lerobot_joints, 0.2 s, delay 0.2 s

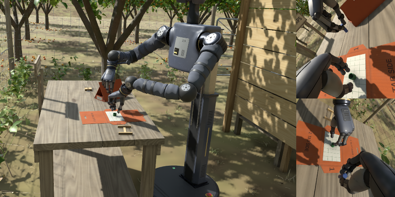R joints 23 54 -34 116 60 -70 -4, 452 -226 111, -9 -8 -99, 70 70 -12, 6, tips 15 36 123, 23 56 125, 6 57 125, -10 42 57, -22 41 51. L joints 45 18 -68 88 57 -51 -19, 491 -70 46, 7 -7 -100, -25 96 -8, 27, tips 15 -26 124, 24 -68 125, 6 -68 126, -10 -40 66, -22 -39 60. Torso joints 756. Base. Camera 1237 1400 616, -52 -80 -29, -85 53 7
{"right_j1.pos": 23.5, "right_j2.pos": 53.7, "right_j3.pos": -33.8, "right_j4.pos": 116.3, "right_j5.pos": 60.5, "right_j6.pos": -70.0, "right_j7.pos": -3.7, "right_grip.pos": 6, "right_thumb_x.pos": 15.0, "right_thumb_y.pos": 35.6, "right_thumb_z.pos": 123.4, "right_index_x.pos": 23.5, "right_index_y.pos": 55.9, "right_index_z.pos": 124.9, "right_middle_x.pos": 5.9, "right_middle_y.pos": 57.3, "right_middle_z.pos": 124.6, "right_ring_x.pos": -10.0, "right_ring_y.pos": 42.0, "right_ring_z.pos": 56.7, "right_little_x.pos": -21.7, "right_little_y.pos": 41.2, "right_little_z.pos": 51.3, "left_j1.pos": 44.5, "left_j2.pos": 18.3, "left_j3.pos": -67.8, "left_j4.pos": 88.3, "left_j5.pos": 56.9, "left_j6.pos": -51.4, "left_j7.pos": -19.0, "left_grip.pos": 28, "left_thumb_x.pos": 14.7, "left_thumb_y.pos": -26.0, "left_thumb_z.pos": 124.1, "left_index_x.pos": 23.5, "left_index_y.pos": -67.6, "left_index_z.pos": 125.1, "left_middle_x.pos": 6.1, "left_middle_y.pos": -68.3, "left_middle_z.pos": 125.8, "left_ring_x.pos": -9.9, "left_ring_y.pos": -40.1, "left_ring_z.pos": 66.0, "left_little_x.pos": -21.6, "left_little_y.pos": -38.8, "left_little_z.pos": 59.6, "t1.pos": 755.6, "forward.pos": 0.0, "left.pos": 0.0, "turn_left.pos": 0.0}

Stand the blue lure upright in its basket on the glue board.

{"right_j1.pos": 28.1, "right_j2.pos": 42.4, "right_j3.pos": -40.2, "right_j4.pos": 111.7, "right_j5.pos": 51.9, "right_j6.pos": -73.1, "right_j7.pos": 0.4, "right_grip.pos": 0, "right_thumb_x.pos": 15.0, "right_thumb_y.pos": 40.6, "right_thumb_z.pos": 122.4, "right_index_x.pos": 23.5, "right_index_y.pos": 53.9, "right_index_z.pos": 124.8, "right_middle_x.pos": 5.9, "right_middle_y.pos": 54.7, "right_middle_z.pos": 123.6, "right_ring_x.pos": -10.1, "right_ring_y.pos": 42.1, "right_ring_z.pos": 56.6, "right_little_x.pos": -21.1, "right_little_y.pos": 40.5, "right_little_z.pos": 51.9, "left_j1.pos": 44.2, "left_j2.pos": 23.7, "left_j3.pos": -62.6, "left_j4.pos": 79.1, "left_j5.pos": 87.6, "left_j6.pos": -52.1, "left_j7.pos": -56.0, "left_grip.pos": 28, "left_thumb_x.pos": 14.8, "left_thumb_y.pos": -26.1, "left_thumb_z.pos": 124.1, "left_index_x.pos": 23.5, "left_index_y.pos": -67.3, "left_index_z.pos": 125.1, "left_middle_x.pos": 6.1, "left_middle_y.pos": -68.4, "left_middle_z.pos": 125.7, "left_ring_x.pos": -10.0, "left_ring_y.pos": -39.9, "left_ring_z.pos": 65.5, "left_little_x.pos": -21.4, "left_little_y.pos": -38.9, "left_little_z.pos": 59.7, "t1.pos": 755.6, "forward.pos": 0.2, "left.pos": 0.0, "turn_left.pos": 0.0}
